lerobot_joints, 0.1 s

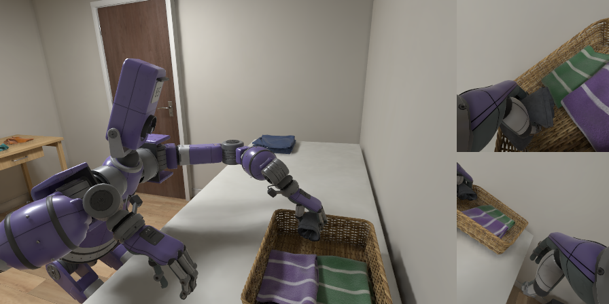R joints 151 90 -96 137 70 -73 50, 458 -298 967, 17 0 -99, 99 0 17, 47, tips 15 16 124, 21 77 125, 4 78 125, -12 78 121. L joints 123 35 -87 83 55 -65 55, 697 137 866, 8 0 -100, -100 0 -8, 20, tips 15 -30 125, 21 -64 125, 4 -65 125, -13 -60 122. Torso joints 288. Base. Camera 738 -693 1393, -34 89 -30, 94 34 -5
{"right_j1.pos": 151.3, "right_j2.pos": 89.5, "right_j3.pos": -95.5, "right_j4.pos": 136.8, "right_j5.pos": 70.2, "right_j6.pos": -72.6, "right_j7.pos": 50.1, "right_grip.pos": 49, "right_thumb_x.pos": 14.8, "right_thumb_y.pos": 15.6, "right_thumb_z.pos": 124.1, "right_index_x.pos": 20.8, "right_index_y.pos": 77.3, "right_index_z.pos": 125.1, "right_middle_x.pos": 4.3, "right_middle_y.pos": 77.7, "right_middle_z.pos": 124.9, "right_ring_x.pos": -12.3, "right_ring_y.pos": 78.0, "right_ring_z.pos": 121.5, "left_j1.pos": 123.2, "left_j2.pos": 34.5, "left_j3.pos": -87.4, "left_j4.pos": 82.5, "left_j5.pos": 55.3, "left_j6.pos": -65.0, "left_j7.pos": 55.3, "left_grip.pos": 21, "left_thumb_x.pos": 14.7, "left_thumb_y.pos": -29.7, "left_thumb_z.pos": 124.7, "left_index_x.pos": 21.2, "left_index_y.pos": -64.4, "left_index_z.pos": 125.1, "left_middle_x.pos": 4.4, "left_middle_y.pos": -65.3, "left_middle_z.pos": 125.0, "left_ring_x.pos": -12.9, "left_ring_y.pos": -60.1, "left_ring_z.pos": 121.8, "t1.pos": 287.5, "forward.pos": 0.0, "left.pos": 0.0, "turn_left.pos": 0.0}

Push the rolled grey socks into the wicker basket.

{"right_j1.pos": 151.3, "right_j2.pos": 89.5, "right_j3.pos": -95.5, "right_j4.pos": 136.8, "right_j5.pos": 70.2, "right_j6.pos": -72.6, "right_j7.pos": 50.1, "right_grip.pos": 49, "right_thumb_x.pos": 15.1, "right_thumb_y.pos": 14.8, "right_thumb_z.pos": 123.9, "right_index_x.pos": 20.7, "right_index_y.pos": 78.2, "right_index_z.pos": 125.9, "right_middle_x.pos": 4.6, "right_middle_y.pos": 78.0, "right_middle_z.pos": 125.0, "right_ring_x.pos": -12.3, "right_ring_y.pos": 78.1, "right_ring_z.pos": 121.4, "left_j1.pos": 121.4, "left_j2.pos": 34.3, "left_j3.pos": -87.6, "left_j4.pos": 82.1, "left_j5.pos": 54.2, "left_j6.pos": -63.9, "left_j7.pos": 55.9, "left_grip.pos": 20, "left_thumb_x.pos": 14.4, "left_thumb_y.pos": -30.4, "left_thumb_z.pos": 124.3, "left_index_x.pos": 21.2, "left_index_y.pos": -63.7, "left_index_z.pos": 124.9, "left_middle_x.pos": 4.4, "left_middle_y.pos": -65.2, "left_middle_z.pos": 125.0, "left_ring_x.pos": -12.9, "left_ring_y.pos": -60.6, "left_ring_z.pos": 121.6, "t1.pos": 287.5, "forward.pos": -0.1, "left.pos": 0.0, "turn_left.pos": 0.0}
